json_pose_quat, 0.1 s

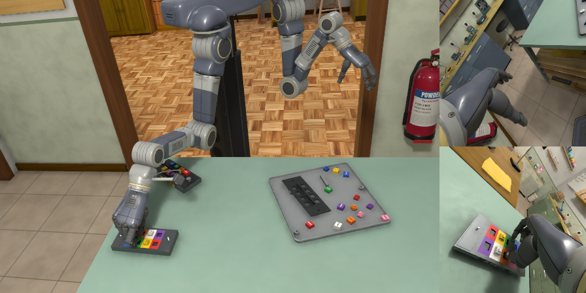R 225 -723 27, -7 -21 -97, 47 -87 16, 4, tips 18 33 107, 18 59 108, 7 46 63, -10 43 56, -22 42 51. L 371 200 138, 0 0 -100, -100 0 0, 96, tips 15 12 123, 21 -106 124, 4 -106 125, -13 -107 122, -28 -104 102. Base. Camera 940 -1014 775, -62 56 -55, 72 68 -12
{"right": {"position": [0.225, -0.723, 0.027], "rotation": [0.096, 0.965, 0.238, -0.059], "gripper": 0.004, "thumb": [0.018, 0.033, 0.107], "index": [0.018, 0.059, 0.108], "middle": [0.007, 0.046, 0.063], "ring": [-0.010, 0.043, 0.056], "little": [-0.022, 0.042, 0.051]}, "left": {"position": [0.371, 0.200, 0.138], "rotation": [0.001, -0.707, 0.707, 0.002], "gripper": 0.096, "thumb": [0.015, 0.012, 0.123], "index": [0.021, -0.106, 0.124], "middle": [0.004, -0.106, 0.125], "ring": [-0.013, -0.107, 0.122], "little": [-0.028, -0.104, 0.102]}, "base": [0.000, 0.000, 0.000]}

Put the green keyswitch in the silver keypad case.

{"right": {"position": [0.225, -0.723, 0.020], "rotation": [0.095, 0.966, 0.234, -0.060], "gripper": 0.000, "thumb": [0.018, 0.039, 0.104], "index": [0.019, 0.053, 0.105], "middle": [0.007, 0.045, 0.063], "little": [-0.022, 0.042, 0.050]}, "left": {"rotation": [0.001, -0.707, 0.707, 0.001]}}
